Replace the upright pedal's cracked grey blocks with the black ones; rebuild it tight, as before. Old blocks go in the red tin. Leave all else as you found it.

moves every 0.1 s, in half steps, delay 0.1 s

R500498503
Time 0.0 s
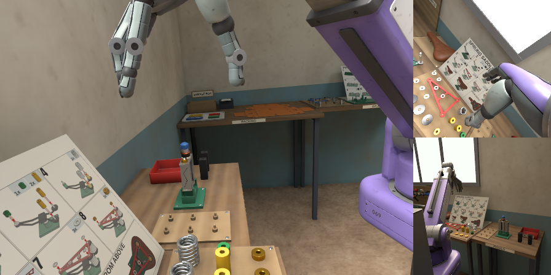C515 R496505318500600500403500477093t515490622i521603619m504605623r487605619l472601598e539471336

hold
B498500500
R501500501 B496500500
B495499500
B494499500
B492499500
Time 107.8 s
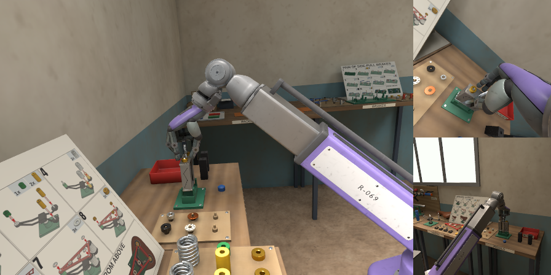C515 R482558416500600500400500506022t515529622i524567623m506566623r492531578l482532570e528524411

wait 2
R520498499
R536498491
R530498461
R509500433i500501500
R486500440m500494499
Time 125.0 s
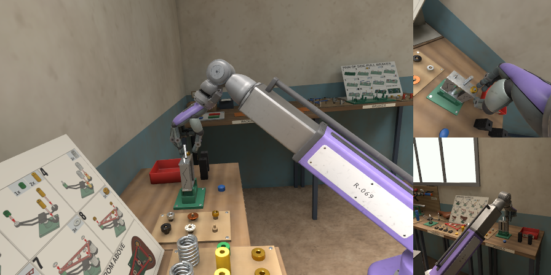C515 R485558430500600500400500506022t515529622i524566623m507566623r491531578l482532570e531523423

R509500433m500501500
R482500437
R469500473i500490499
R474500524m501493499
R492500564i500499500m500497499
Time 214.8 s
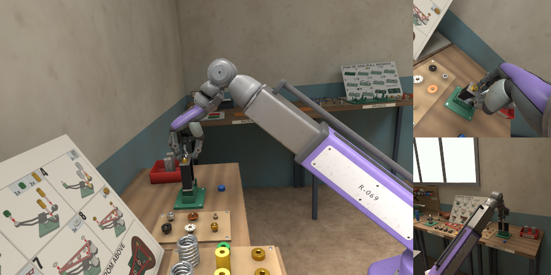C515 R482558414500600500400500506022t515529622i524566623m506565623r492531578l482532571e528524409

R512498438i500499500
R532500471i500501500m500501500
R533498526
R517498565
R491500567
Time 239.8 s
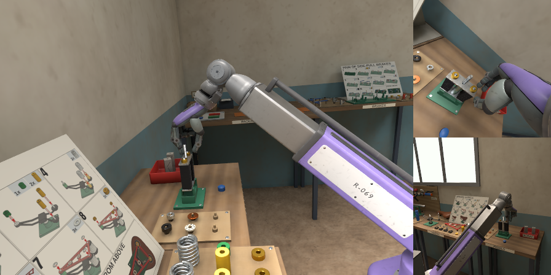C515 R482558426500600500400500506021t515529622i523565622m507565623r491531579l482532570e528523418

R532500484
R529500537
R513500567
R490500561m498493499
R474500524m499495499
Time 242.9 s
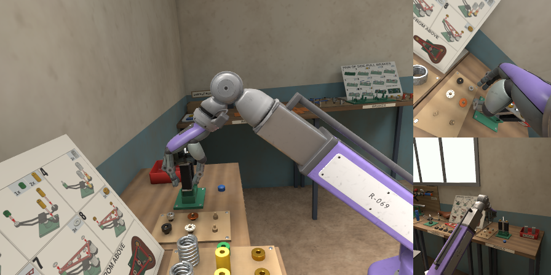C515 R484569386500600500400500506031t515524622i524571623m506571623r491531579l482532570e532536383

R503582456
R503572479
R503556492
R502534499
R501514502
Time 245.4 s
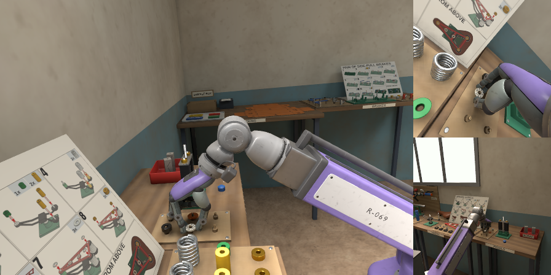C515 R485587378500600500400500506017t515529622i524562623m506560623r491530576l482531567e534549379

R499436512r500499496l502500496
R498420523t501509498r500499496l502500496
R498412541i500496499r500499496l501500496
R496412555t502510497r500499496l500500497
R495412567m500497499r500499496l500500497
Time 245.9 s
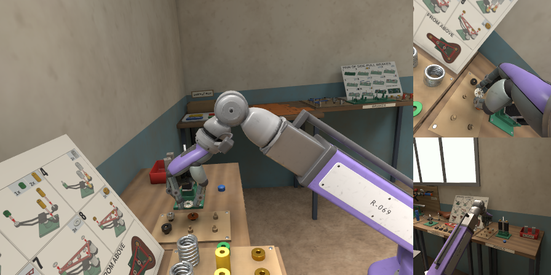C515 R484570384500600500400500506016t514529622i524561623m506560622r492529570l484531560e532533385

R495414572i499495499r500499496
R494418574r500500496
R494422579t501511497m499496499l500500499
R495436585t502512496i499494498m499495498r500500497
R496454591r500500497
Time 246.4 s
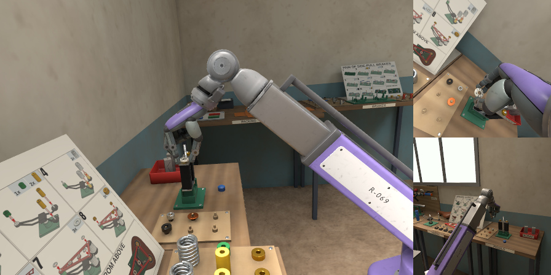C515 R483549404500600500400500506016t514530622i524562623m506560623r492528566l483531557e528515401

R496476587i499493498
R497492575r500501498
R497506548
R498516523
R500516504
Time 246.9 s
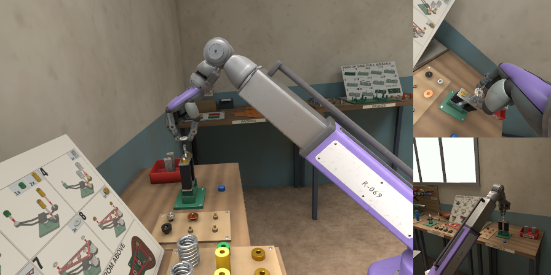C515 R482547418500600500400500506016t515530622i524562623m506560622r492529564l483531557e527514414

R501510502t501508498i498494499m500498499
hold
R501502502
Rl501500501
hold
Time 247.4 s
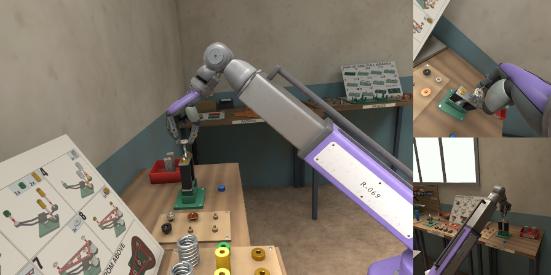C515 R482549419500600500400500506016t515530622i523562623m506560622r492529564l483531557e527515414

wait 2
R499502498
R499504498
R499506498
R500508500
R500510500
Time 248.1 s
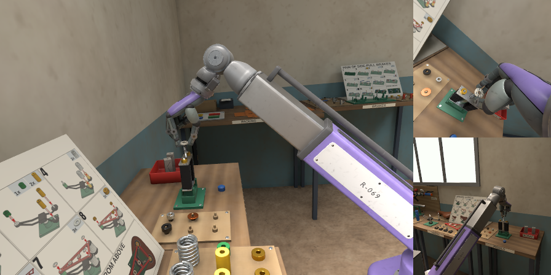C515 R482550419500600500400500506016t515530622i523562623m506560622r492529565l483531557e527516413

R500512500
R502512499
R502512499
R500510500
R500510500
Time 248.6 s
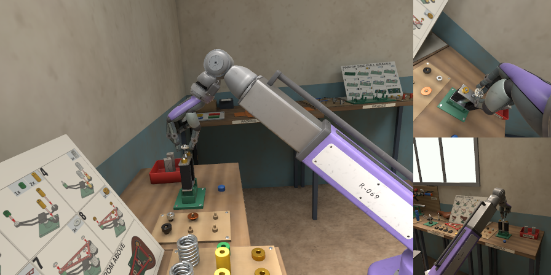C515 R482553419500600500400500506016t514530622i523562623m506560622r492529565l483531557e527519413

R500510500
R502512499
R502512499
R500512500
R500512500
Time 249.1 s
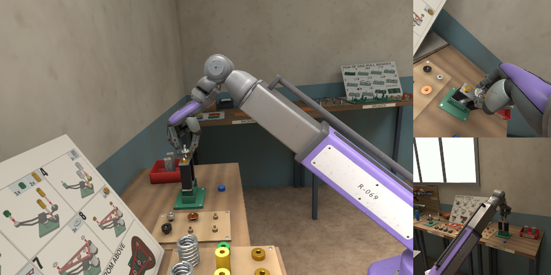C515 R482556419500600500400500506016t514530622i523562623m506560622r492529565l483531557e527522413

R500512500
R502512499
R500512500
R500512500
R501510502
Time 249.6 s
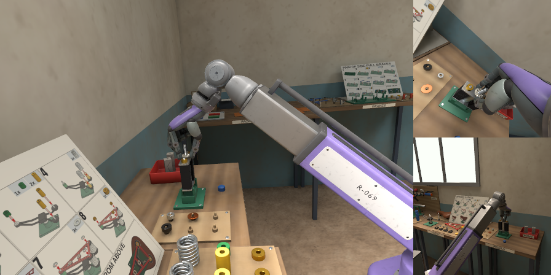C515 R482559419500600500400500506016t514529622i523561623m506559622r492529565l483531557e528524413

R502498499t501512496i499494498m501500500
hold
Rm500499500
Rt502510497m500497500
hold
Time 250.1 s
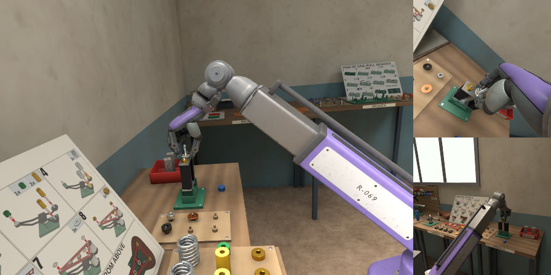C515 R482559419500600500400500506016t513530622i523562622m506561622r492529565l483531557e528524413

hold
Rt501505498i500496499m500498499r500500499
Rt499500500i500501500m500500499r500500501l501500500
Rt500499500m500501500r499500500l499500500
Rr500500499l499500500
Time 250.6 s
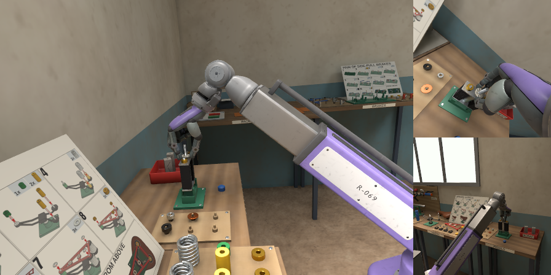C515 R482559419500600500400500506019t513529622i524563622m506561623r492529565l483531557e528524413

Ri500501500m500502500r500500499l501500500
Rt500499500i500502500l501500500
Rt500495500i500505500m500507500r500500501l501500501
Rt501495500i500506500m500509500r499501505l500500506
R501498502t502497500m500507500r500501506l500499507
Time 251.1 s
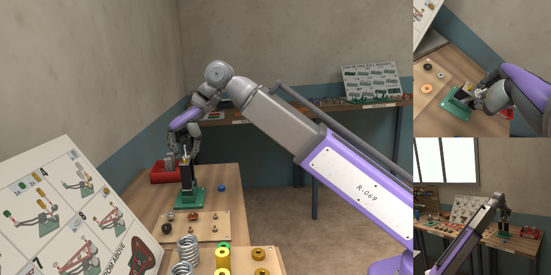C515 R482559419500600500400500506026t513526622i524567622m506566623r492529566l483531557e528524413

Rm500503500l499501507
R500486500t501501500r500501503l500501504
R500464496r499501503
R496456473r499501503l500501502
R486470436r500501503l500501502
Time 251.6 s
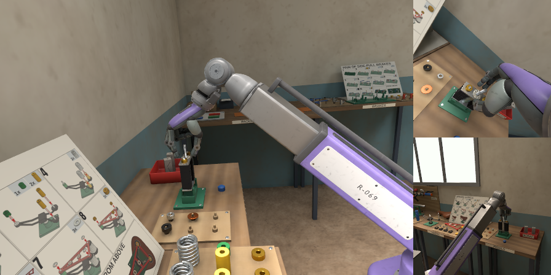C515 R482555418500600500400500506031t515525622i524570622m506571623r492530573l482531565e527520412

R478500406r500501503l500501502
R474528394l500501502
R474554399r500500502l500500505
R475570405l500500504
R477580413l500500502
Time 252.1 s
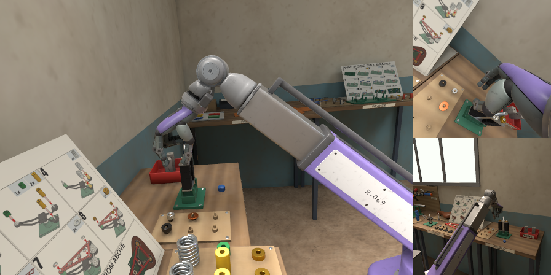C515 R476559396500600500400500506031t515525622i524570622m506571623r492531577l482532569e523527392

R477584418l500500501
R481584431
R487582451
R494572474
R497556490
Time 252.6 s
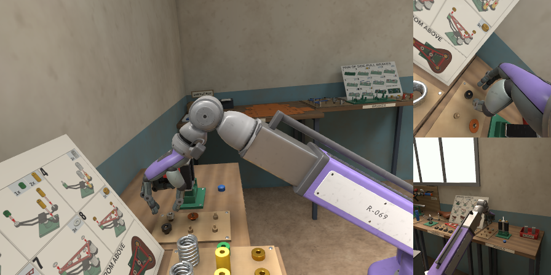C515 R471581379500600500400500506031t515525622i524570622m506571623r492531578l482532570e520544380

R501538497
hold
hold
hold
R501498502t500501500i500501500m500499500
Rt500505500i500498500m500496500
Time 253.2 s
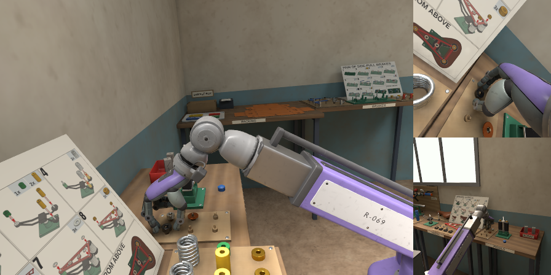C515 R471586379500600500400500506031t515525622i524570622m506571623r492531578l482532570e521549379

Rm500496500
Rt500504500m500496500
Rt500504500i500498500m500496500
Rm500496500
Rt500504500i500498500m500496500
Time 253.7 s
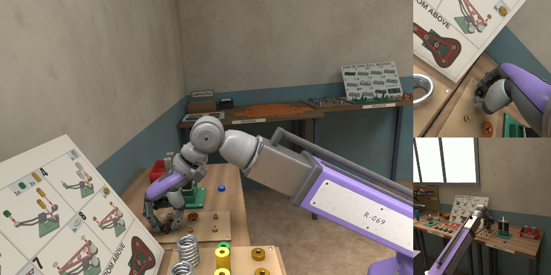C515 R471586379500600500400500506020t515531622i524567622m506564623r492531578l482532570e521549379

Rt500504500m500498500
Rt500499500i500498500m500501500
hold
Ri500498501
Ri500497500
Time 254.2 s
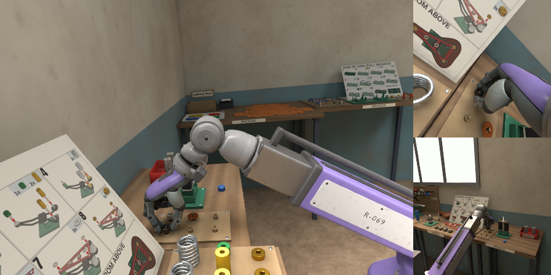C515 R471586379500600500400500506019t515531622i524565623m506564623r492531578l482532570e521549379

Ri500496500
hold
Rt501506498m500498499
Rt501511497i499497499m500495498r500499496l501500497
R501496502t501514496i499495499m500494498l502499496
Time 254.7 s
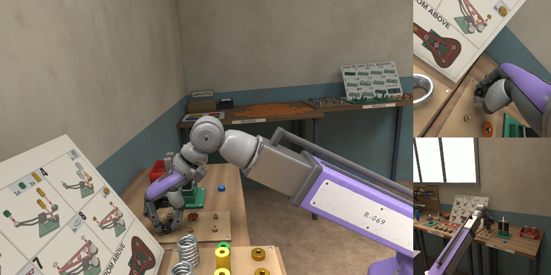C515 R471586379500600500400500506016t515532621i524564623m506563622r492531577l482532569e521549379

R501482502t501511497i499493499r500499496
R502462504t501508498r500499496l502499496
R504440512t501506498i499494499m499497499r500499496l501499496
R507424523r500499496l501499496
R512414541i499496499r500499496l501500497
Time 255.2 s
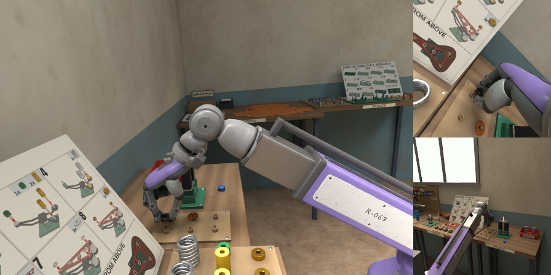C515 R472576381500600500400500506015t515532622i524563623m506562622r492529572l483530563e521540381

R516412555r500499496l501500497
R519414564t502509497r500499496
R519418566t502510497i499495499r500499496l500500498
R521418570t502511497i499494499m500497499r500500496
R522424572t502511496l500501499
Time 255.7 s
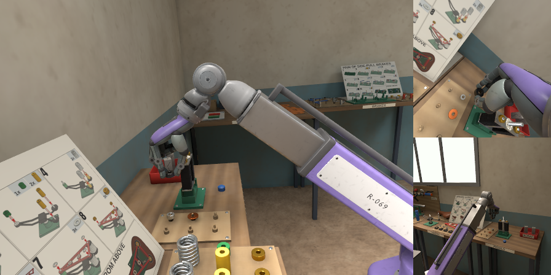C515 R477554397500600500400500506015t515533622i523563623m506562622r492528566l483530558e523521394

R522438581t501507498i499495499m500498500r500500497l500501499
R523454587r500500497
R521472583
R520486573t502509497m500497499r499501498
R513502549t502510497i499494499
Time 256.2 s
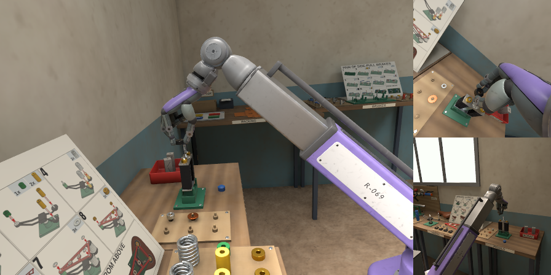C515 R481545415500600500400500506015t515532622i523563623m506562623r492528564l483531557e526512410

R508510525t502511496m500496498
R503512510t501508498i500495499m500498499
R502508504
R501504502
R501502502
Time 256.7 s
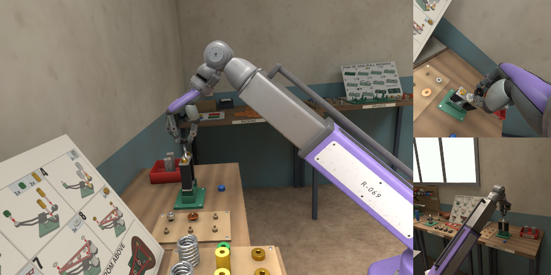C515 R482548419500600500400500506015t514532622i524563623m506562622r492529564l483531557e527514413

hold
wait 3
R502502499
R502506499
R502508499
R500510500
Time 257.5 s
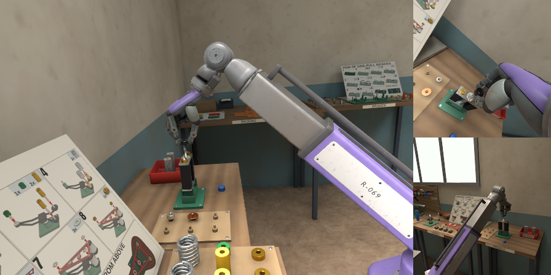C515 R482549419500600500400500506015t514532622i524563623m506562622r492529564l483531557e527515413

R500510500
R500510500
R501510502
R501512502
R500512500
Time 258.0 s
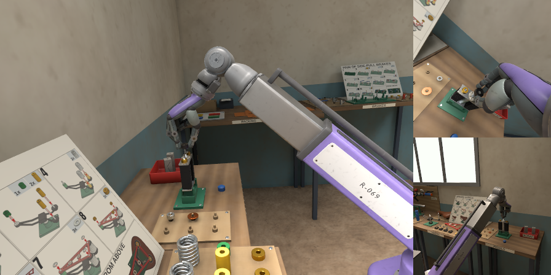C515 R482551419500600500400500506015t514532622i524563623m506562622r492529564l483531557e528518413

R502512499t502508497l501500501
R502510499
R502510499
R500510500
R500512500
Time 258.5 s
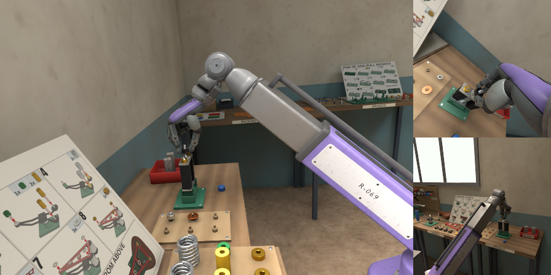C515 R482554419500600500400500506015t515532622i524563623m506562622r492529564l483531557e528521413

R501512502
R500508500
R500504500
hold
R500498500t503509497i499495499
Rr500500499
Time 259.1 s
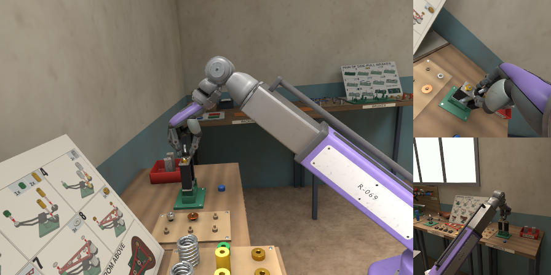C515 R482556419500600500400500506015t515532622i524563623m506561622r492529564l483531557e528522413

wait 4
Rt501505499i499497500m500499500
Rt500501500i500501500m500501500r500500499l500500499
R502500499t500499500r500500499l500500499
Ri500501500m500501500r500500501l500500501
Rt500499500i500501500m500501500r500500501l500500501
Rt500499500i500501500m500502500
Rt500495500i500505500m500505500
Rr500500504l500500506
Rt501497500m500504500r499502509l500500509
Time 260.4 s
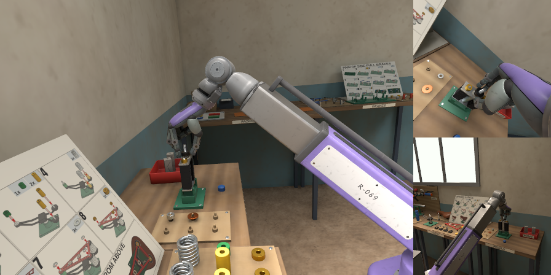C515 R482556419500600500400500506027t514526622i524569623m506568622r492529567l482531560e528522413

Rl500500505
R500498491r499501506l500501507
R500498473r500501504l500501506
R509498469r500501503l500501502
R527498478r500501502l500501502
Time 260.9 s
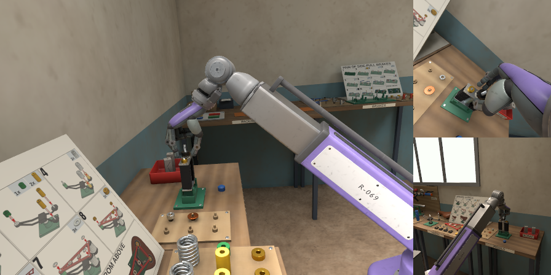C515 R483556414500600500400500506029t515526622i524569623m506569622r491531577l482532568e528522410

R532498511l500501502
R525498550m501498500l500501503
R504500563m500491499
R483500546i499498500m499487498
R475500503i497490499
